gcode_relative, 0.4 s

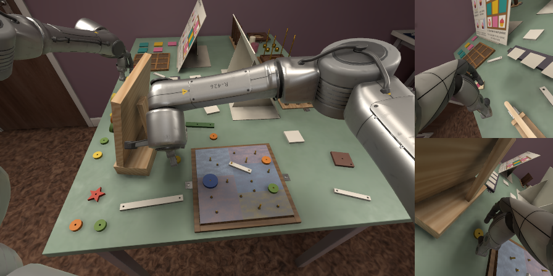R 496 205 33, 0 0 -100, 97 26 0, 23, tips 15 23 122, 17 77 123, 7 47 80, -11 44 71. L 822 518 86, 0 0 -100, -99 -11 0, 23, tips 15 -23 122, 17 -77 123, 7 -47 80, -11 -43 71. Base. Head 12 46. Camera 135 20 514, 68 15 -72, 21 -98 0

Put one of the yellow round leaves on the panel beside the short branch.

T1 G91 G1 X0.0 Y0.0 Z0.0 A0.0 B0.0 C0.0 S22.6
T2 G91 G1 X-3.0 Y44.7 Z-42.2 A0.4 B0.1 C6.9 S22.2
